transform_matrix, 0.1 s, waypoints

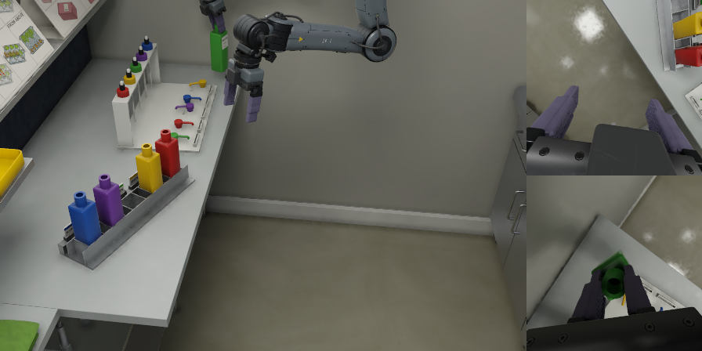R 298 -481 229, -23 -13 -96, -49 87 0, 28. L 343 352 359, 16 7 -99, 42 -91 0, 94. Base. Camera 547 1734 1183, -15 -79 -60, -98 18 1
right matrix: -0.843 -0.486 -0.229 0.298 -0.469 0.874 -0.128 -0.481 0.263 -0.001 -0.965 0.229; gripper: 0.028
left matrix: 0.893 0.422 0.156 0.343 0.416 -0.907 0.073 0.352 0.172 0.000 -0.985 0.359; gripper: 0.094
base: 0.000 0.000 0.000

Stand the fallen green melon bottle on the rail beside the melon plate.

right matrix: -0.848 -0.481 -0.222 0.298 -0.463 0.876 -0.131 -0.481 0.258 -0.008 -0.966 0.230; gripper: 0.000
left matrix: 0.895 0.419 0.155 0.343 0.412 -0.908 0.074 0.352 0.171 -0.002 -0.985 0.359
base: 0.003 0.005 0.015
